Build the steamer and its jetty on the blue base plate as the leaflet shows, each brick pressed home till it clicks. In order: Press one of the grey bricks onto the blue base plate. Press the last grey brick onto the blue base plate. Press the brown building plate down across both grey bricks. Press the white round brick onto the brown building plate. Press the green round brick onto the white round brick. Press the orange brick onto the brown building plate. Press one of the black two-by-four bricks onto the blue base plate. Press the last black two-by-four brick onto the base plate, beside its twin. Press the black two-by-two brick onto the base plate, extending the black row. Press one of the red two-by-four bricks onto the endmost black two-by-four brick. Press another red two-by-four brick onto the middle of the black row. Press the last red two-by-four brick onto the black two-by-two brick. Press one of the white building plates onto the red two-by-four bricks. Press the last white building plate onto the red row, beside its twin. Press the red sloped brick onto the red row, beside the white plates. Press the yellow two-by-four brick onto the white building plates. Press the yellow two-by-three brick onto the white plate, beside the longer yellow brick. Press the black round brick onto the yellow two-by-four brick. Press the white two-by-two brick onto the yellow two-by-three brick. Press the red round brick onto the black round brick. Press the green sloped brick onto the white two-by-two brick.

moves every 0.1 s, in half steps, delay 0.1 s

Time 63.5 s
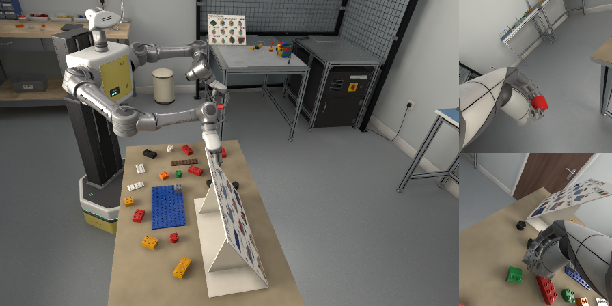C536 R497701502500600500527500404025t515530634i525571635m507571635r489547560e402653504 L503693634500600500400500499025t515470634i526429635m507429635r489453560e464643723

R433492410t505542481e437492441 Lt503459482
R434496409t505542481e437486446 Lt503459482
R434496409501502502500t505542481 Lt502459482
R436498408t505542481 Lt502459482
R439500409t505542481 Lt502459482
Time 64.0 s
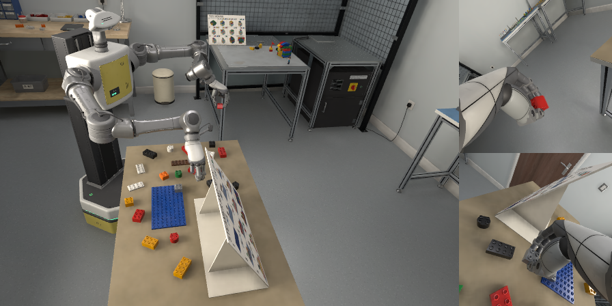C536 R481700479500600500526500403025t515530634i525571635m507571635r489547560e384651490 L503693633500600500400500499025t515470634i526429635m507429635r489453560e464643723

R442504409500502500500t505542481 Lt502459482
R445506411500504500500t505542481m498479490 Lt502459482
R450508415500504500500t505542481e455494480 Lt502459482
R460514426t505542481 Lt502459482
R471516435497504499500t505542481 Lt502459482
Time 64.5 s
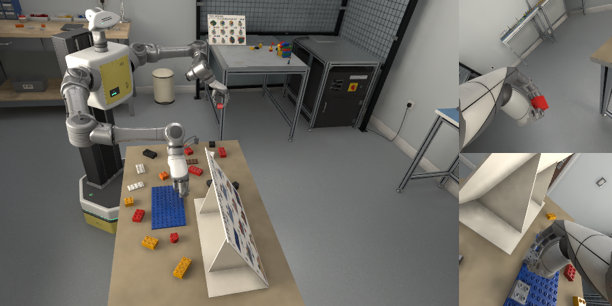C536 R468702457500600501524501403025t515530634i525572635m505571635r489547560e371650482 L503693633500600500400500499025t515470634i526429635m507429635r489453560e464643723

R485522457t505542481 Lt502459482
R496524476t505542481 Lt502459482
R503518493500500500500t505542481 Lt502459482
Rt504542481 Lt502459482
Rt504542481 Lt502459482
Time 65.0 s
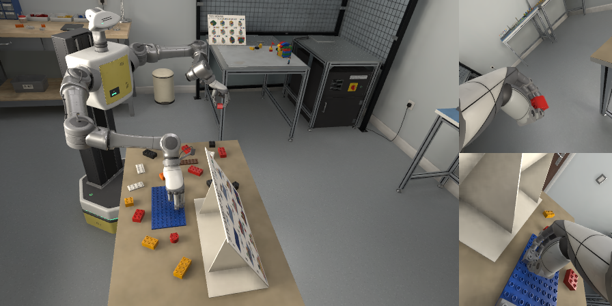C536 R467707450499600501522501403025t515530634i525572635m505571635r489547560e371652483 L503693633500600500400500499025t515470634i526429635m507429635r489453560e464643722

Rt504542481 Lt502459482
Rt504542481 Lt502459482
R498498501t504542481 Lt502459482
Rt504542481 Lt502459482
R499498503t504542481i498479493 Lt502459482
Rt504542481 Lt502459482
Rt504542481 Lt502459482
Rt504542481 Lt502459482
Rt503542481m500479491 Lt502459482
R499498503t503542481 Lt502459482
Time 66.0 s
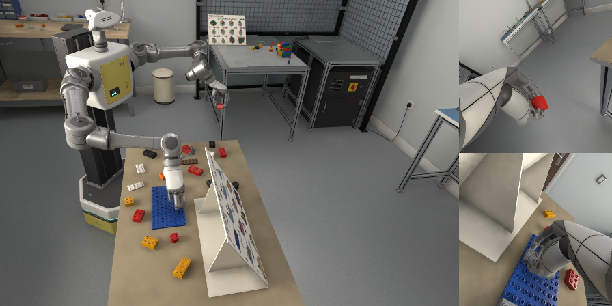C536 R467707450500600500522500403025t515530634i526571635m505571635r489547560e371653483 L503693633500600500400500499025t515470634i526429635m507429635r489453560e464643722

R499504506501500497500t503542481 Lt502459482
R498506508501498497500t503542481 Lt502459482
R499506506t503542481 Lt502459482
R498504501t503542481 Lt502459482
R498506501t503542481 Lt501459482
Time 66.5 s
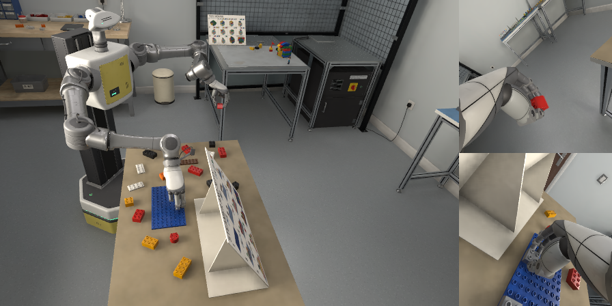C536 R467709451501600501523500403025t515530634i526571635m506571635r489547560e370653483 L503693633500600500400500499025t515470634i526429635m507429635r489453560e464643723

R498506501t503542481 Lt501459482
R497508502t503542481 Lt501459482
R497512502t503542481 Lt501459482
R498518501t503542481 Lt501459482
R498520501t503542481 Lt501459482
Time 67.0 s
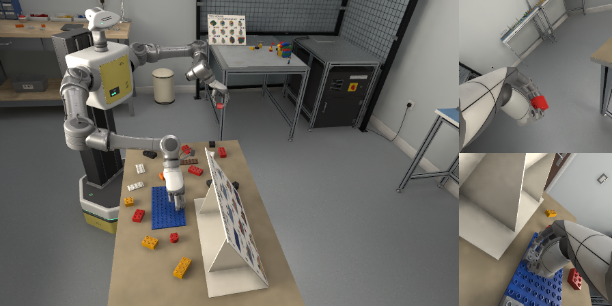C536 R467710451501600500523500403025t515530634i526571635m506571635r489547560e370655483 L503693634500600500400500499025t515470634i526429635m507429635r489453560e464643722

Rt503542481 Lt501459482
Rt503542481 Lt501459482
Rt503542481 Lt501459482
Rt503542481m500480491 Lt501460482
R498512501t501527491i498487496m500487495 Lt501460482
R498506501t500505499i500498499m500498499 Lt501459482
R497500502t500499500i500501500m499500500 Lt501459482
Rm499500500 Lt501460482
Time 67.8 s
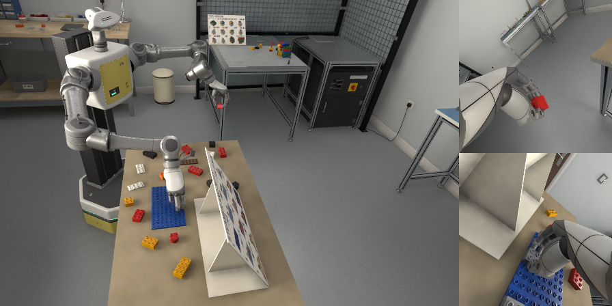C536 R467710451501600500523500403028t515528634i526573635m506572635r489547560e370655483 L503693633500600500400500499025t515470634i526429635m507429635r489453560e464643722

R497496502t500499500i500501500m500501500 Lt501460482
R497482502 Lt501460482
R498464501t500497500i500504500m500504500 Lt501460482
R498448501t499493499i500507500m500507500r500498504e509470499 Lt501460482
R498442501t499494500m501506500r500499505e507472500 Lt501460482
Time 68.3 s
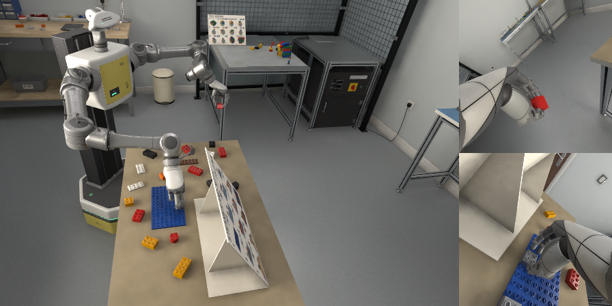C536 R467705451501600501523500403036t514524634i526577635m505577635r489546561e370651482 L503693633500600500400500499025t515470634i526429635m507429635r489453560e464643723

R498440501i500503500r500499506e510474501 Lt501460482
R498452501r500499506e508480502 Lt501460482
R498472501t500501500 Lt501460482
Rt500501500r500499504 Lt501460482
R498496501r500499502 Lt501460482
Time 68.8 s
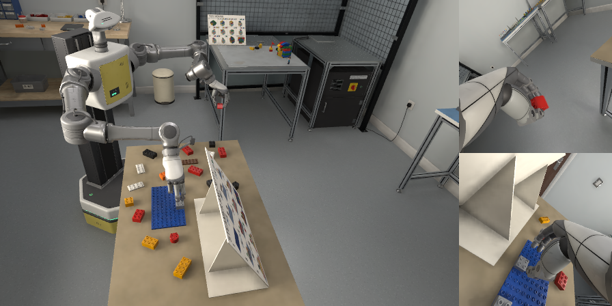C536 R467696451501600501523501403043t514521634i526580635m507580635r489544570e370647482 L503693633500600500400500499025t515470634i526429635m507429635r489453560e464643722

Lt501460482
Lt501460482
Lt500460482
Rt499498501i499503501m500498499 Lt500460482
Rt498489502i497513503m499483489 Lt500460482
Rt496479501i495523501m499473472 Lt500460482
Rt496474498i494524498m500472457 Lt500460482
Rt497480497i493518496m502485460 Lt500460482
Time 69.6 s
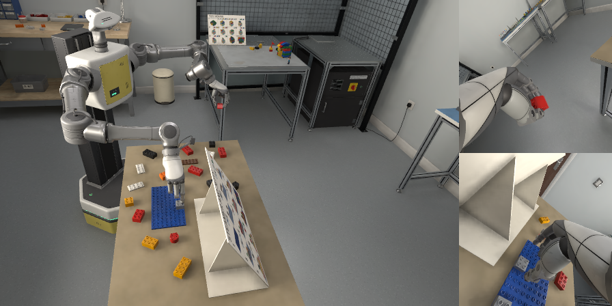C536 R467695451501600501523500403060t510501635i521603637m506552606r489543571e370647482 L503693633500600500400500499025t515470634i526429635m507429635r489453560e464643722

Rm501494479 Lt500460482
Rm500498492 Lt500460482
Rm500500496 Lt500460482
Rt500499500 Lt500460482
Lt500460482
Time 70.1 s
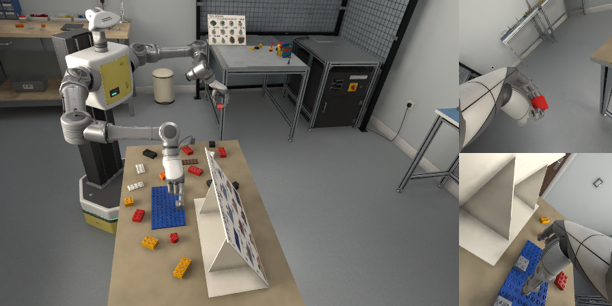C536 R467695451501600501523500403073t509490633i516612634m507547581r489543571e370647482 L503693633500600500400500499025t515470634i526429635m507429635r489453560e464643722

R497494514t501506501i500492502 Lt500460482
R495488535t501510501i500488502 Lt500460482
R492486560t502512500i500486501 Lt500460482
R490492586t502510500i500489499 Lt500460482
R490500603t502509498i500491496 Lt500460482
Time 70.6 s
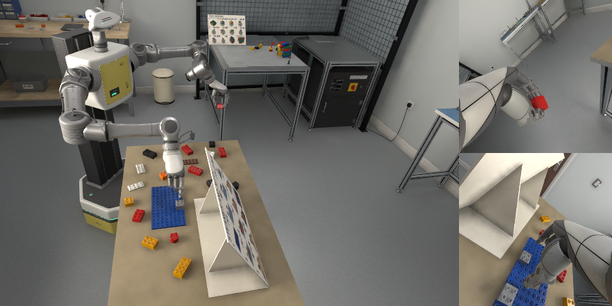C536 R466694462501600500523500403052t511503634i516596635m507547581r489543571e369647481 L503693633500600500400500499025t515470634i526429635m507429635r489453560e464643723

R489506613t502509495i500491493e519506507 Lt500460482
R490510618t502510492i500491491 Lt500460482
R490512618t502510490i500491492 Lt500460482
R490512618t501505495i500496495 Lt500460482
R490514618t501503497i501497498e543516522 Lt500460482
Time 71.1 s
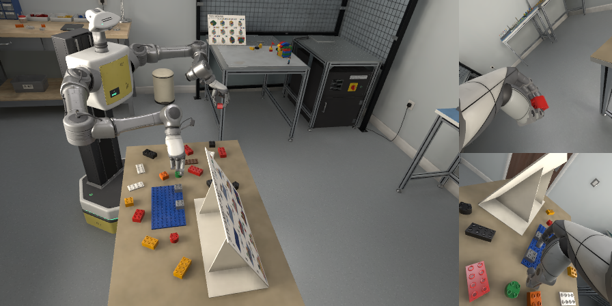C536 R464696491502600500523499403030t514518624i516582624m507547581r489543571e373650483 L503693633500600500400500499025t515470634i526429635m507429635r489453560e464643722

R490518618e546492522 Lt500460482
R490520615t500502499i500499500e553464525 Lt500460482
R489520606499500503500t501502499e558456529 Lt500460482
R490518593t500501501i500497499m500500499e553458529 Lt500460482
R491520576t500505500i501492498m500500497r500500498e545464528 Lt500460482
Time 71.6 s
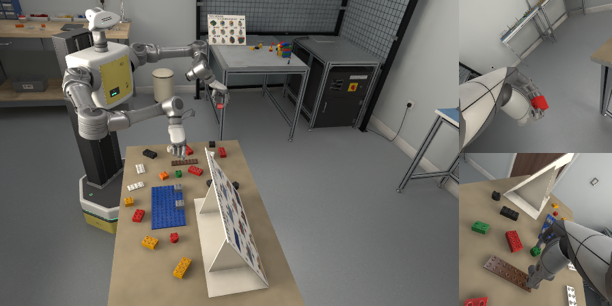C536 R461701518501600499523499403027t515520622i517580623m507547580r489543571e385643489 L503693634500600500400500499025t515470634i526429635m507429635r489453560e464643722

R493522558t500501500i500501500m500501500r500500501e538472525 Lt499460482e502500499
R495518535t500503499i500499500m500501500r501500500e526480517 Lt499460482
R497508517t500499499i499504501m500500501r500500501 Lt499460482e502504496
Lt499460482
Rt500499500 Lt499460482
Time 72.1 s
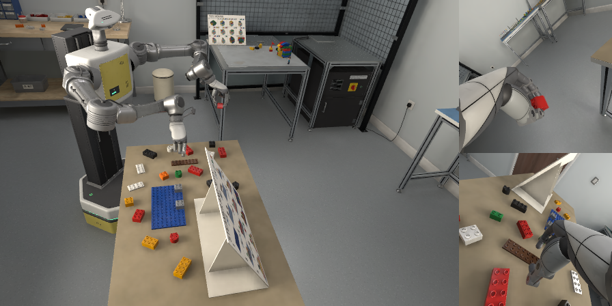C536 R460705527500600500523500403025t515522622i517579623m507547580r489543571e390639493 L503693634500600500400500499025t515470634i526429635m507429635r489453560e464643722

Ri500501500 Lt499460482
Lt499460482
Lt499460482
Lt499460482
R496500498 Lt499460482
Lt499460482
R497498499 Lt499460482
